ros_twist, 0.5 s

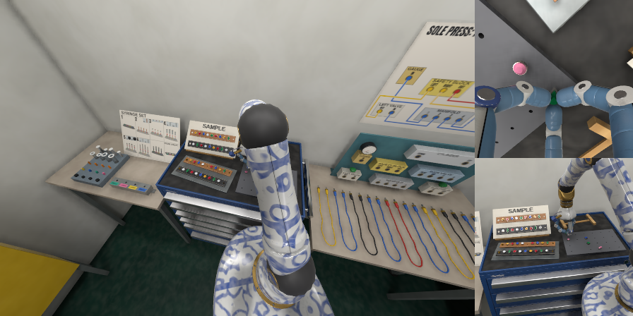R 522 -5 989, 0 0 -100, 98 -20 0, 8, tips 0 -12 133, 11 6 133, -11 6 133. Base. Camera 18 138 1605, 66 -11 -74, -17 -99 0

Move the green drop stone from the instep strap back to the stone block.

twist: {linear: {x: 0.000, y: 0.001, z: -0.016}, angular: {x: 0.00, y: 0.00, z: -0.02}}
gripper: {position: 0.000}
thumb: {thumb_x: 0.000, thumb_y: 0.000, thumb_z: 0.000}
index: {index_x: 0.000, index_y: 0.000, index_z: 0.000}
middle: {middle_x: 0.000, middle_y: 0.000, middle_z: 0.000}
cmd_vel: {linear: {x: 0.000, y: 0.000}, angular: {z: 0.000}}
